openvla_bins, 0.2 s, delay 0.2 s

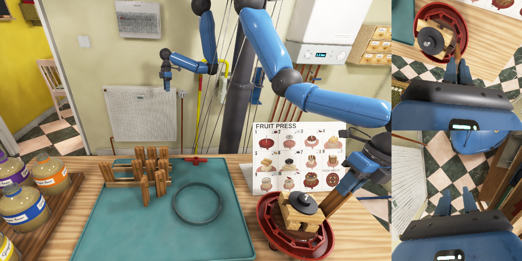R -200 -289 1265, -5 85 53, 41 50 -76, 30. L 421 165 515, -16 81 56, 98 4 22, 11. Base. Camera 617, 5 -85 -53

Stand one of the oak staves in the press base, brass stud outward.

128 128 128 128 128 128 81 127 131 132 128 128 128 0 128 128 128
